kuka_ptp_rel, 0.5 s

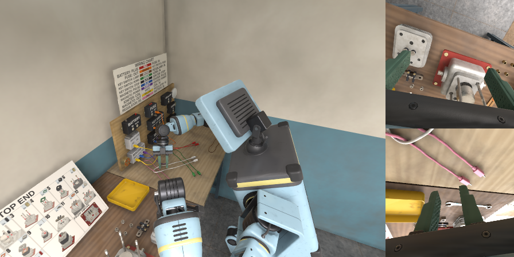R joints 119 29 -96 75 119 -76 -70, 564 -96 95, -18 42 -89, -92 -39 0, 29. L joints 129 75 -73 130 112 -110 60, 340 335 229, 0 0 -100, -1 100 0, 110. Torso joints 411. Base. Camera 194 680 870, 22 -83 -52, -96 -28 4

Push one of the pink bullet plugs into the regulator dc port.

R: PTP_REL {A1 -2.88, A2 -4.49, A3 0.29, A4 -0.66, A5 -0.63, A6 -9.73, A7 -23.44}
L: PTP_REL {A1 -0.05, A2 -0.02, A3 -0.03, A4 0.04, A5 -0.03, A6 0.04, A7 0.05}
